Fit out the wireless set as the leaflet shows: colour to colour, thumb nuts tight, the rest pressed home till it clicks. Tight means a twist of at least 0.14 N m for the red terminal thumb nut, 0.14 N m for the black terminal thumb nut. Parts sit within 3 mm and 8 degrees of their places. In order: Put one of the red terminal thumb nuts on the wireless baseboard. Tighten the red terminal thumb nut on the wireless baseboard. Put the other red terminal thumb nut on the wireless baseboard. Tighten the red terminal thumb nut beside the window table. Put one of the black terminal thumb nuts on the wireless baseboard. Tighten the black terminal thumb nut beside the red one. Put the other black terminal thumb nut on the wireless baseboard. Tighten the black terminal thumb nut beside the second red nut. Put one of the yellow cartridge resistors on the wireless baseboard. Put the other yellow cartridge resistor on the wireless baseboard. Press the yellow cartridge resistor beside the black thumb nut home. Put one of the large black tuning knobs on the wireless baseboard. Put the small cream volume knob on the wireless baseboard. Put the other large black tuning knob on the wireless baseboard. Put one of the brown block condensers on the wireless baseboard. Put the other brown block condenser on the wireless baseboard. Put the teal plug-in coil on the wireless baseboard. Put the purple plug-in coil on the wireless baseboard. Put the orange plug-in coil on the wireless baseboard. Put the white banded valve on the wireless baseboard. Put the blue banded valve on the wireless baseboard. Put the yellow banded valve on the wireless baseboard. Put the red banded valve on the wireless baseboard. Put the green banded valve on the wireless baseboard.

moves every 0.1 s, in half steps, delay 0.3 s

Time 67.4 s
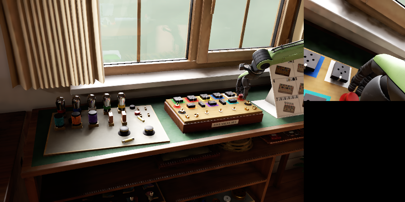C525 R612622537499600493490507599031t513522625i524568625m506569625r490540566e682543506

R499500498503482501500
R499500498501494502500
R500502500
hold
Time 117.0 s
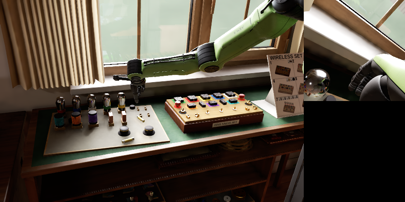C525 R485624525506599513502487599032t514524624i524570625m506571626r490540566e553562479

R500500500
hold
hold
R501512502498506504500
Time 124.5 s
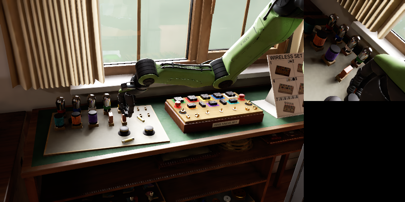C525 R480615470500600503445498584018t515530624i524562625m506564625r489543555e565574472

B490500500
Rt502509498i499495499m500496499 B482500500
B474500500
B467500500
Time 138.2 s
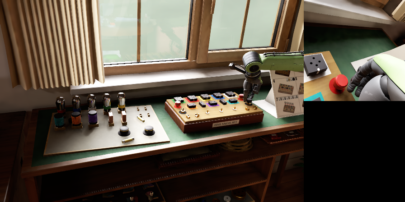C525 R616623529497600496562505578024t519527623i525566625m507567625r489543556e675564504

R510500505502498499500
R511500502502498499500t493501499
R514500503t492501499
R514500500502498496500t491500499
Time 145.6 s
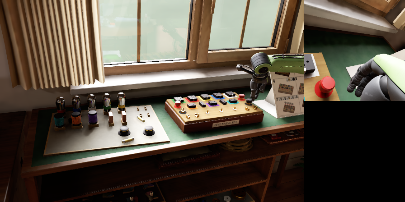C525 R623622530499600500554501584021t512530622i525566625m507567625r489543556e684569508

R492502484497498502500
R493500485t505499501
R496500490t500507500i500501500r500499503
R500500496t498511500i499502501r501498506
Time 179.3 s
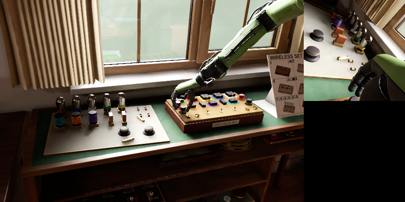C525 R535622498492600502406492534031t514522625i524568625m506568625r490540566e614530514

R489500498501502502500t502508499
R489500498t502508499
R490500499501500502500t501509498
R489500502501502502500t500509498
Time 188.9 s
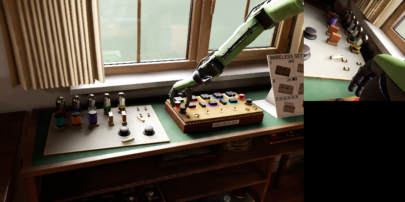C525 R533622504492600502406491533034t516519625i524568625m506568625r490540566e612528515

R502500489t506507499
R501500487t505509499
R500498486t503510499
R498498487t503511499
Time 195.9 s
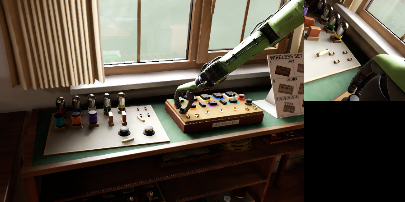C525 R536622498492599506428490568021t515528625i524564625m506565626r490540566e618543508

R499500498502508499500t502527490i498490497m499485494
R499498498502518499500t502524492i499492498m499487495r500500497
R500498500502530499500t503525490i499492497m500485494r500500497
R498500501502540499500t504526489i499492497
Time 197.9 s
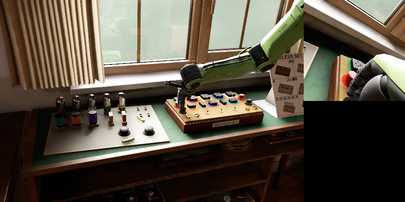C525 R535622498500600510508490599012t519535623i523558624m507566626r490543556e604563487

R508500497500498500500t492493501i500505501m500504500
R506500498500488500500t496495500i500505501m500503500
R506500501499476498500
R503500501499462498500
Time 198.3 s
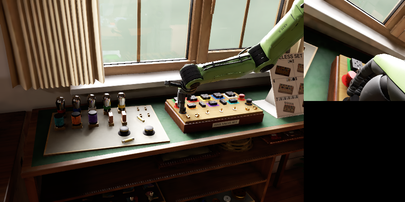C525 R535622498500600510509490599018t515530623i524560624m508569626r490543556e604563487

R502500499500450500500i500501499
R501500497500446500500i500500499
R501500497500448500500t501499500i500501500m500499499r500499503
R501500497501458502500i500502501r500498505
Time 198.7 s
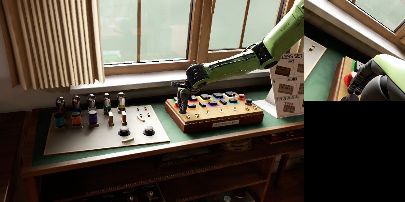C525 R536622498499600510487490599025t512527623i524564625m508571626r490543556e608561491

R501500497501470502500t502499501i500503501m499498499r500499505
R499500498500484500500r500499506
Ri500502501r500499505
Rr500499504
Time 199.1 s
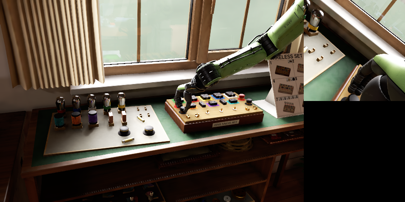C525 R536622498495599509454490588026t513526623i524566625m507570626r490541559e615554499

hold
Rt501504500i500496500m500496500r500500501
R503500501t501505500i500494500m500495500r500500501
Ri500494500m500495500
Rt500501500i500499500m500499500
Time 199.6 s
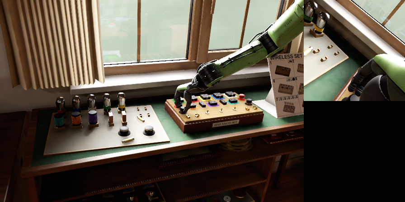C525 R536622498495599509450490586027t514526624i524568626m507569625r490540565e616552500

Rt501510497i499496498m499495498r500500499
Rt502521493i498491496m499490495r500500497
Rt502527490i498487495m499486494
R500500500500510500500t501518494i499493498m500490496r500500497
R500500500500522500500t501519493i499493498m500490496r500500497
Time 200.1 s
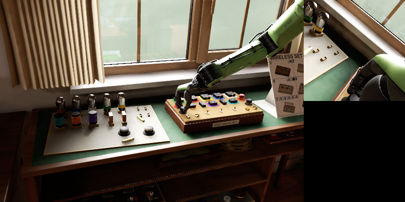C525 R536622498495599509450490586020t515529624i524563625m506566626r490540566e616552501

R500500500500538500500t501517494i499494498m500491496
R499500503500550500500t502519493i499493497m499489495r500500497
R499500503500554500500t504522492i498492497m499487495
R501498502500552500500t507525491i498491497m499485494r500501497
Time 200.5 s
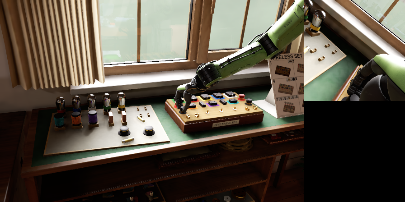C525 R536622498496600509457490590016t514531624i523561625m506565625r490540562e615554499

R501498502501542502500t509525491i498492498
R503498501503530501500t511524491r500501498
R506498501502518499500t513525491r500501498
Rt512527490i499492497m499482493
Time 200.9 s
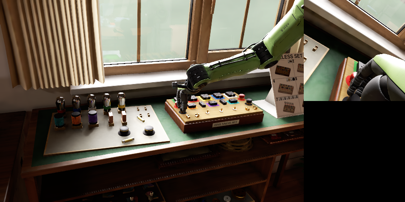C525 R535622498499600509493491599016t509532623i523559624m506566625r490540559e608561490

hold
Rt511526490m499481492r500501500
R506500501t508519493i498495498m498486494
Rt503507498i499498499m499495498
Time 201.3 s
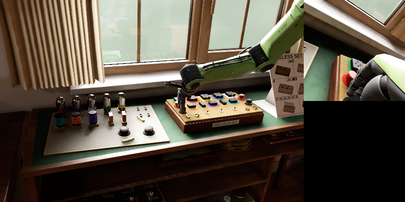C525 R535622498500600510508490599015t510532623i523558624m507567625r490542556e604563487

Rt500499500i500501500m499501500r500499500
Rt500498500i500502500m500502500
R504498499t500497500i500503500m500503500
R503486498503498501500t500497500i500504500m500504500
R503476498503494501500m500502500
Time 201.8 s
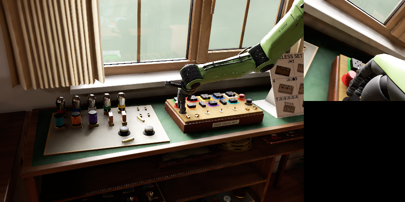C525 R535622498500600510508490599017t511531623i524558624m507568626r490543556e604563487

R503476501504476502500t500498500i500503500m500499500r500500501
R504480507504458499500t502498501i499504501m500497500r500499505
R510484508505446497500t503498501i499504501r500499506
R515486509507442493500t504501501i499501501m499496500r500499508
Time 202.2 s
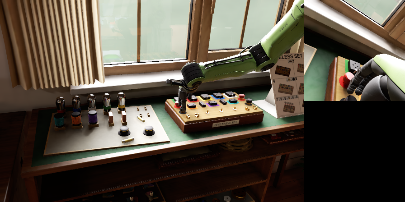C525 R536619498500599511506489599024t511527624i524563624m507571626r490542556e605562488

R518490510510442489500t503508499i500497500m499496499
R522492512510444486500t502502500i501500500m500498499
R526494514512446482500i501500500
R529494515513446480500i500501500r500500501
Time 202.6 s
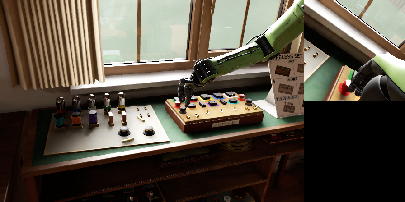C525 R538615500498599515469485594026t513526624i523567625m507568626r490540562e613553499

R529496515514448477500t500499500
R530498516514450474500
R530500516517450472500
R528502517516452470500
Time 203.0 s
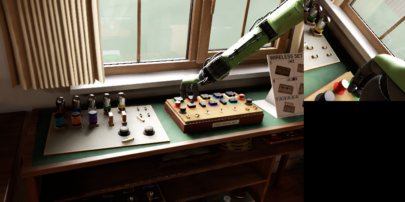C525 R544614503502597524432484571022t515528624i524566625m507566625r490540566e616537511

R527502516516454470500
R526504514516456470500e438434504
R523504509514464474500
R518504505510472479500
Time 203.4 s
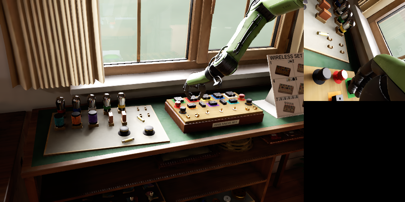C525 R550613508510592538408494539023t515528624i524566625m507566625r490540566e609520517

R512502504507484488500
hold
R504500502500500500500
hold
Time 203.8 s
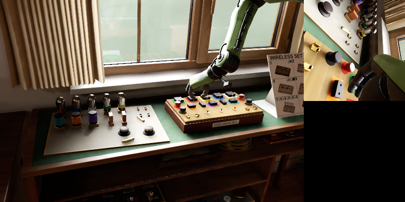C525 R554613510515585551401510512023t515528624i524566625m507566625r490540566e596508517

hold
hold
B505500500
B515500500
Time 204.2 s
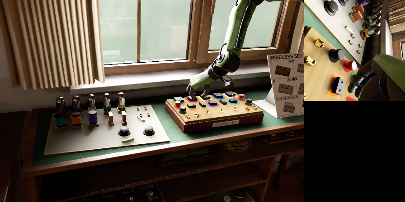C525 R555613511515584552401512510023t515528624i524566625m507566625r490540566e595507517

B526500500
B536500499
B545500499
B553500499
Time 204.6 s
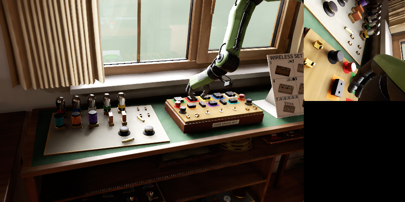C525 R553613510515584552401512510023t515528624i524566625m507566625r490540566e592507516

B559500499
B563500499
B565500499
B567500499
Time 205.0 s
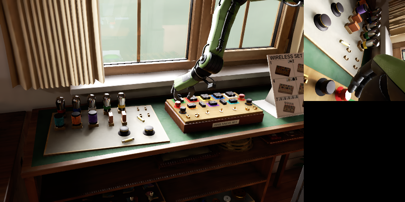C525 R535613504515584552401512510023t515528624i524566625m507566625r490540566e575507510

B566500499
B563500499
B559500499
B552500499
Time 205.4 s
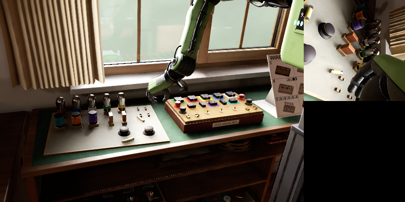C525 R508613496516584552401512510023t515528624i524566625m507566625r490540566e548507501

B544500499
B536500500
B526500500
B515500500
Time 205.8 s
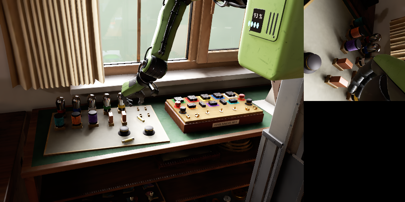C525 R484613488516584552401512511023t515528624i524566625m507566625r490540566e524507493

hold
hold
hold
hold
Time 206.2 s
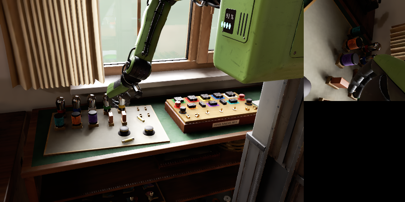C525 R472613484516584552401512511023t515528624i524566625m507566625r490540566e513507490

hold
R485506503496494498500
R474514508492486496500
R464518512488478493500
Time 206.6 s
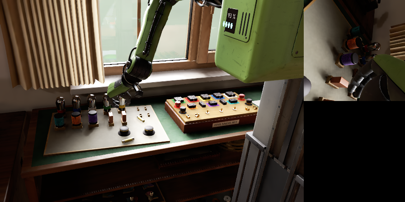C525 R473613484516584552401512511023t515528624i524566625m507566625r490540566e513507490

R456520513486472493500
R454520514480470492500
R461520514476470489500
R474514512474472491500
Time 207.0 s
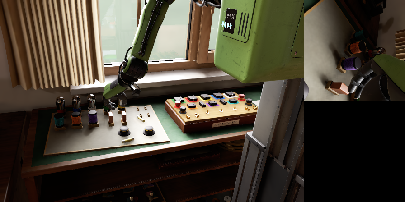C525 R468616486514586549401515501023t515528624i524566625m507566625r490540566e510506489

R487510509473476492500
R498506508471480493500
R507502507471482493500
R514498507471484493500
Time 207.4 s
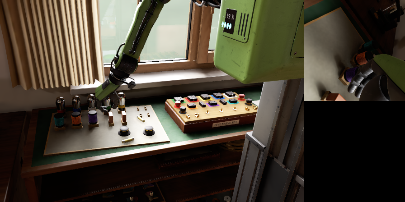C525 R459620488510592538405521476023t515528624i524566625m507566625r490540566e508505488

R524494508471484493500
R537492512468486492500
R552488513467486493500
R568486520466486496500
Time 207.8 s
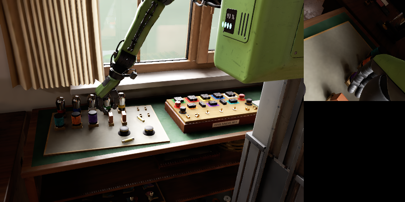C525 R460621490512598519411519458023t515528624i524566625m507566625r490540566e510506489

R583484524466488499500
R593490527472488502500
R591498528482488509500
R577516526494490523500
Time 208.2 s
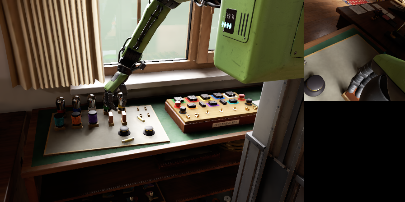C525 R471619492515599496417511445023t515528624i524566625m507566625r490540566e517509490

R557534520503494534500
R532538508509498528500
R510532501509502518500
R499518498506502508500
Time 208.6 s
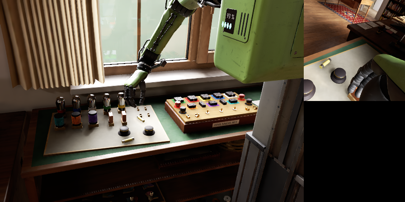C525 R489619498507598483422495437023t515528624i524566625m507566625r490540566e531517491

R500506500
hold
hold
R500500500
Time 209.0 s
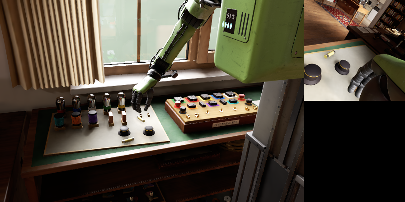C525 R493626499492599488424486437023t515528624i524566625m507566625r490540566e539525489

hold
R499508498503502501500
R498518497508504504500
R498530497512506507500
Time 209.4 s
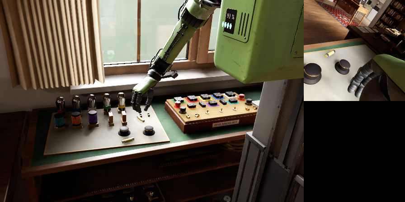C525 R493626499492599489424487437023t515528624i524566625m507566625r490540566e539525489

R496538498516510506500
R496538498513510506500t500505500i500495500m500496500
R496528498511508505500
R499518498507506503500i500495500m500496500
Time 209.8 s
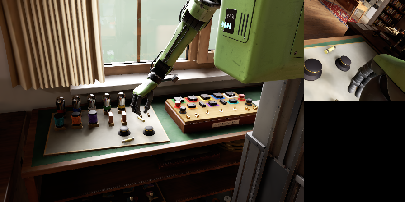C525 R493630499489599494422488438023t515528624i524566625m507566625r490540566e541527488

Rt500504500i500495500m500496500
Rt500504500i500495500m500496500
Ri500495500m500496500
Rt500505500i500495500m500496500
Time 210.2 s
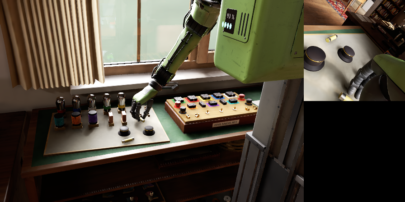C525 R492636499486599502419490442014t515532624i524561625m507562625r490540566e544531486

Rt500500499i499500500m500496501
Ri499500499m500495500
Rt500503499i499496499m499500500
Rt501510498i500494498m499499498r500500499
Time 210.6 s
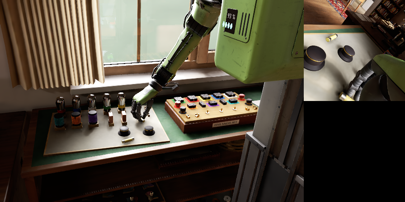C525 R492636499486599503419490442008t515534625i524557626m507557625r490540566e544531486

R499496503500498500500t501516496i499492498m499497497r500500497
R496486505498496497500t502518495i498491497m500494497
R489480512504494492500t502514496r500500497
R479480523517496486500t502512496r500500497
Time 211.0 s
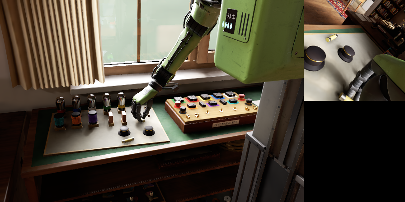C525 R492636499486599503419490442007t515534624i524556626m506556625r490540566e544531486

R469482530529496483500r500500497
R458482528535496484500
R449480517536496486500t502513496m499496498r500500497
R440480504534494490500
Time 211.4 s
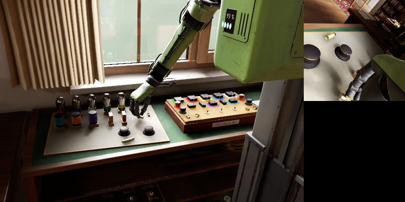C525 R489633503492599508420498440004t515536624i524555626m506555625r490540562e540526489

R433478489530494494500
R430478477526496499500m500496498r500501499
R431474469525498505500
R435472464526500507500
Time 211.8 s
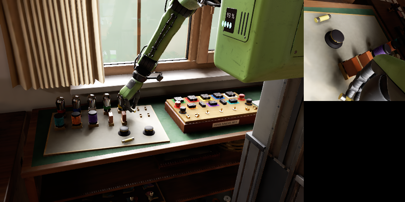C525 R479629507502594533424522439004t514536624i524555626m506555625r490540559e527515491

R442468459528504510500t503513496r500501499
R453466459531508511500
R472464458530514513500
R493462461529520514500
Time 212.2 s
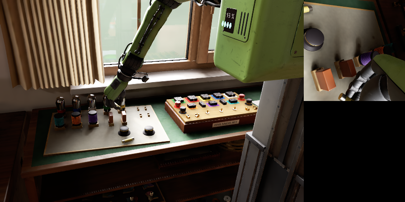C525 R464623502499586551424533444004t514536624i524555626m506555625r490541558e515508490

R517458465525526517500
R539458469523532516500
R546454472516540521500
R536452471507546529500
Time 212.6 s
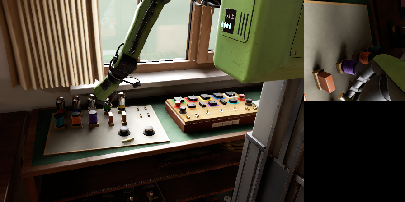C525 R458615494498573569416536460004t515536624i524555626m506555625r490542557e508505488

R521454470498548533500
R506460472493548536500
R495466474487548538500
R488474474484546537500
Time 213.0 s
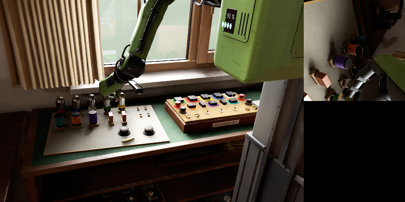C525 R466605487508565576403524490004t515536624i524555626m506555625r490542557e511507489

R482482476481546537500
R480490477478546536500i498490496r500501500
R479498476477546534500
R478504474475548531500
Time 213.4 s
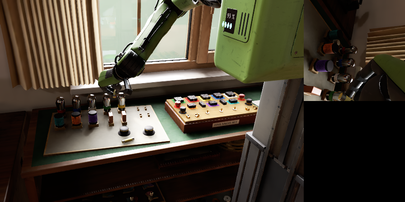C525 R466598480514575565403498524004t515536624i524555626m506555625r490542557e522518490

R477512472476548528500
R476520468474548527500
R476528463474550522500
R477536458473550518500
